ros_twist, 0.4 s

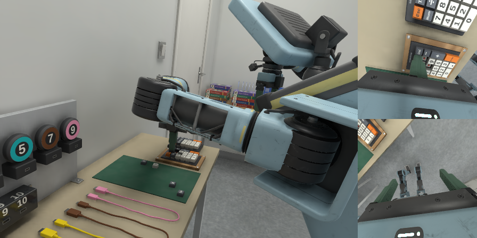R 328 -156 233, 0 0 -100, 0 -100 0, 110. L 567 60 38, 1 0 -100, -90 -43 -1, 0. Base. Camera -35 717 398, 64 -72 -27, -73 -68 10

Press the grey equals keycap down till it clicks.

right_twist: {linear: {x: 0.000, y: 0.000, z: 0.000}, angular: {x: 0.00, y: 0.00, z: 0.00}}
right_gripper: {position: 0.110}
left_twist: {linear: {x: 0.002, y: 0.025, z: 0.066}, angular: {x: 0.00, y: 0.00, z: -0.28}}
left_gripper: {position: 0.025}
cmd_vel: {linear: {x: 0.000, y: 0.000}, angular: {z: 0.000}}
